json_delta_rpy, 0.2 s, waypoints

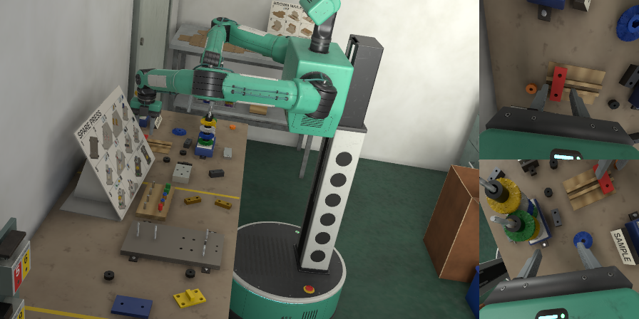R 468 -31 912, 10 35 -93, 95 -30 -1, 73. L 667 92 859, 0 0 -100, -100 8 0, 44. Base. Camera 489 2007 1771, -9 -89 -46, -99 3 15

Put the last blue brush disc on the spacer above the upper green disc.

{"right": {"position": {"x": 20.6, "y": -12.9, "z": -21.3}, "rotation": {"roll": 5.4, "pitch": -1.7, "yaw": -6.6}}, "left": {"position": {"x": 0.0, "y": -0.3, "z": -0.5}}, "base": {"forward": 0.0, "left": 0.2, "turn_left": 0.0}}
